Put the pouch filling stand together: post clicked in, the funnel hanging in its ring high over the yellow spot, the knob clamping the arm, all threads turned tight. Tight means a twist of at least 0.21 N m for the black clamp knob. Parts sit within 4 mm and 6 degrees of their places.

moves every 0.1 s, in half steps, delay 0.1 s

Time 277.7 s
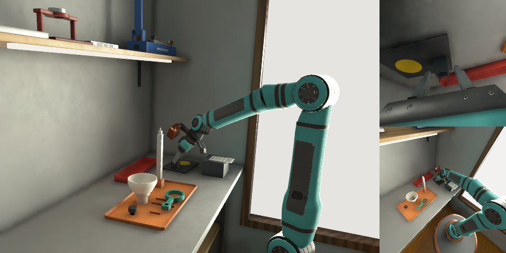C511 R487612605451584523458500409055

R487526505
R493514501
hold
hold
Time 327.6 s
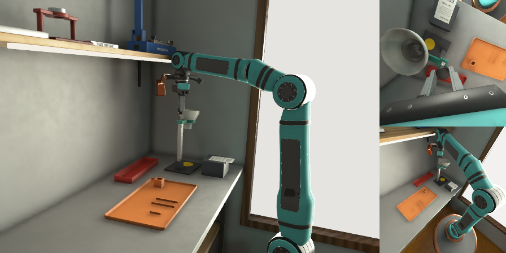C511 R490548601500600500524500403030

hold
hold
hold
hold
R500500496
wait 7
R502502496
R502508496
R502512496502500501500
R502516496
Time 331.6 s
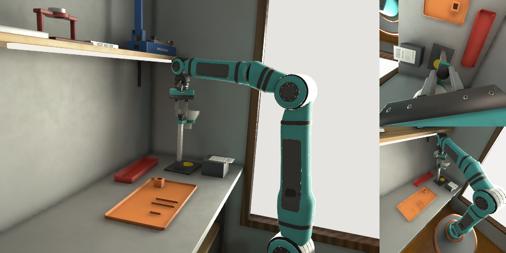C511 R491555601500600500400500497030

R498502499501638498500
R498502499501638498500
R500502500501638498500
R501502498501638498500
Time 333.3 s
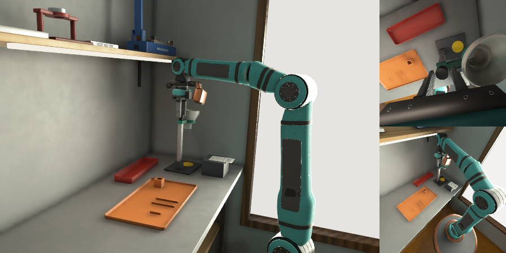C511 R491555601499600499543501590039

R499502497500372500500
R500500496500360500500
R500500496500358500500
R500500496500356500500
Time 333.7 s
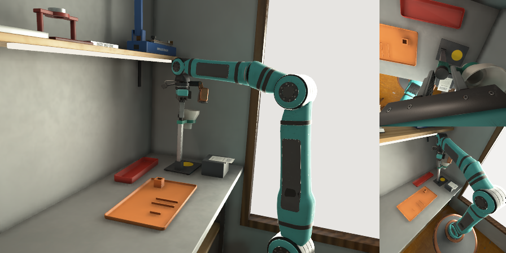C511 R490555601500600499478501598039

R501502498500356500500
R501502498502356501500
R501502498502356501500
R500500496502356501500
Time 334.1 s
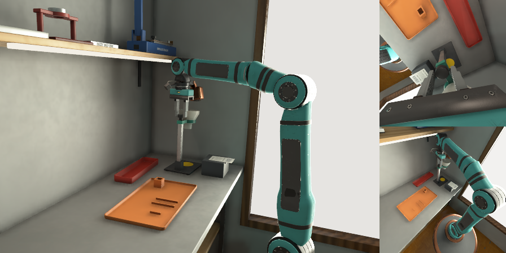C511 R491555601500600499415501552039

R500500496500356500500
R500500496500356500500
R499502497500356500500
R499502497500356500500
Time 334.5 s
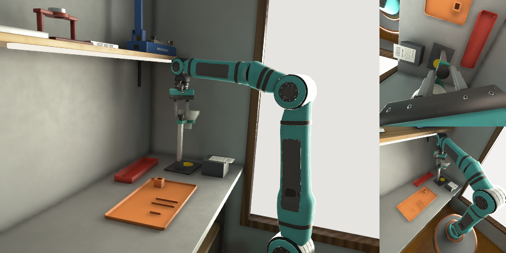C511 R491555601501600500403501474039

R501502498500356500500
R501500498500356500500
R501500498499356502500
R500500496499356502500
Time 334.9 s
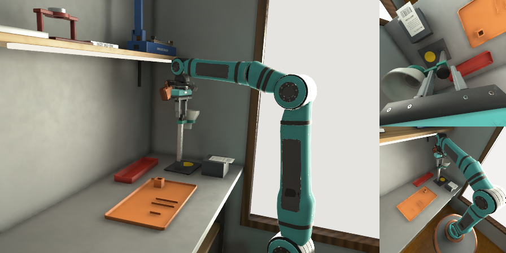C511 R491555601501600500452501412039

R500502496499356502500
R500502496500356500500
R499502497500356500500
R499500497500356500500
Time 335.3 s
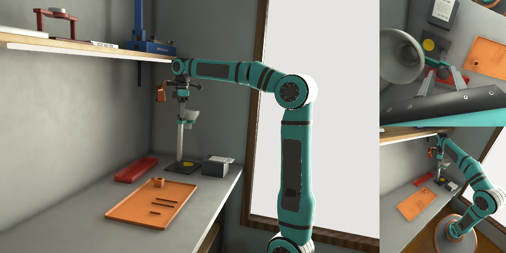C511 R491555601500600500530501405039

R499500497500356500500
R499500497500356500500
R499500497498356499500
R499502497498356499500
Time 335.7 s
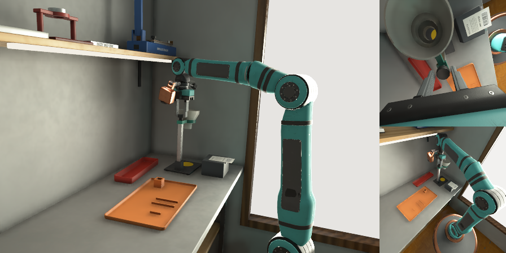C511 R490555601499600500590501456039

R499502497498356499500
R502502496500362500500
R502500496500400500500
hold
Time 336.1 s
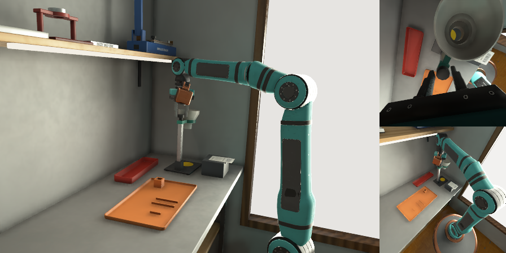C511 R490555601499600499595501533039

hold
R499502497501494498461
hold
hold
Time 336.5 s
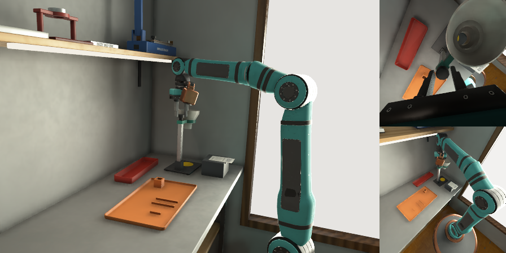C511 R490555601500600499588501547031

hold
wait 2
R499502497500546500500
R499502497502590501500
R499502497502628501500
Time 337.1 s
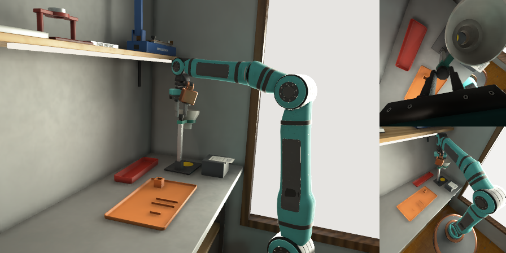C511 R490555601500600499593500538030

R499502497502640501500
R499502497502644501500
R499502497502644501500
R499502497502644501500
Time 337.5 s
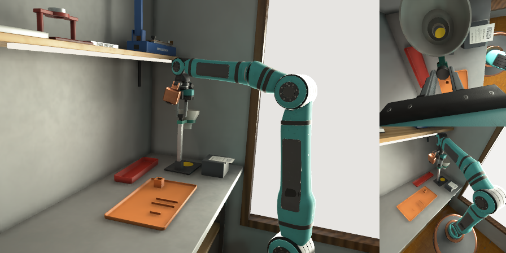C511 R491555601500600500593500462030

R499502497502644501500
R499502497502644501500
R499502497502644501500
R498502499502644501500
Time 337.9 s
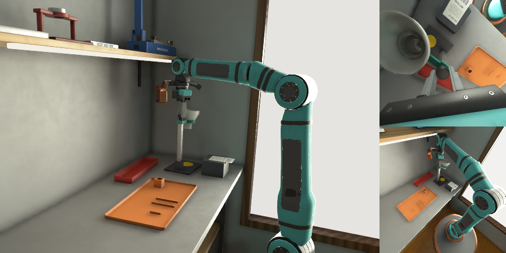C511 R491555601500600500537500407030

R498502499502644501500
R498502499502644501500
R498502499503644499500
R498502499503646499500
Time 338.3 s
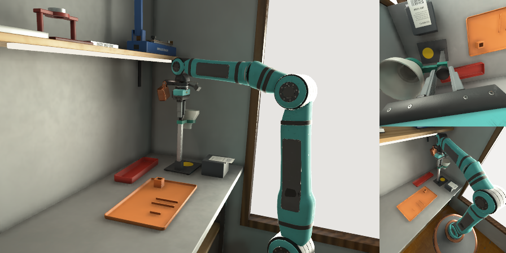C511 R491555601500600500459500409030

R498502499503646499500
R500502500503644499500
R500502500503644499500
R500502500503644499500
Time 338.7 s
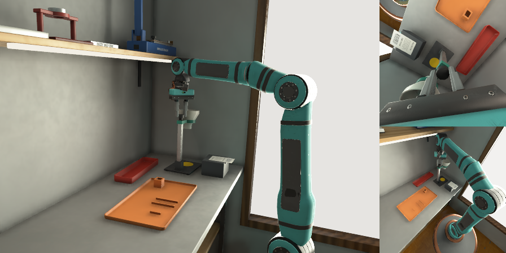C511 R491555601500600499406500467030

R500502500503644499500
R500502500503644499500
R500502500501644498500
R502502501501646498500
